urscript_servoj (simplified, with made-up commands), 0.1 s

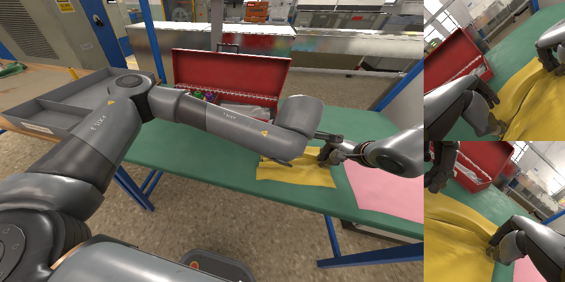R joints 57 106 -60 123 -106 47 -132, 501 -283 17, 5 1 -100, 100 -3 5, 1, tips 21 39 123, 24 57 125, 6 56 125, -13 40 67. L joints 91 33 -78 116 57 -90 102, 494 -109 57, 0 -1 -100, -100 2 0, 34, tips 17 -10 124, 25 -61 125, 6 -61 124, -13 -40 67. Torso joints 461. Base. Head 14 46. Camera 128 20 417, 68 17 -72, 25 -97 0
right: servoj([0.9949, 1.8532, -1.0397, 2.1493, -1.8476, 0.8229, -2.3077])
right: rq_move(253)
right: set_thumb([0.021, 0.039, 0.123])
right: set_index([0.024, 0.057, 0.125])
right: set_middle([0.006, 0.056, 0.125])
right: set_ring([-0.013, 0.040, 0.067])
left: servoj([1.5873, 0.5809, -1.3591, 2.0278, 0.9931, -1.5759, 1.7772])
left: rq_move(164)
left: set_thumb([0.017, -0.010, 0.124])
left: set_index([0.025, -0.061, 0.125])
left: set_middle([0.006, -0.061, 0.124])
left: set_ring([-0.013, -0.040, 0.067])
set_torso([0.461])
set_base([0.000, 0.000, 0.0000])
set_head([0.2490, 0.7981])

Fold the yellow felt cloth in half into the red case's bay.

right: servoj([0.9938, 1.8519, -1.0407, 2.1482, -1.8493, 0.8216, -2.3072])
right: rq_move(255)
right: set_thumb([0.023, 0.045, 0.121])
right: set_index([0.024, 0.056, 0.125])
left: servoj([1.5919, 0.5831, -1.3815, 1.9818, 0.9784, -1.5335, 1.7514])
left: rq_move(201)
left: set_thumb([0.017, -0.026, 0.124])
left: set_ring([-0.013, -0.041, 0.066])
set_base([0.000, 0.000, -0.0003])
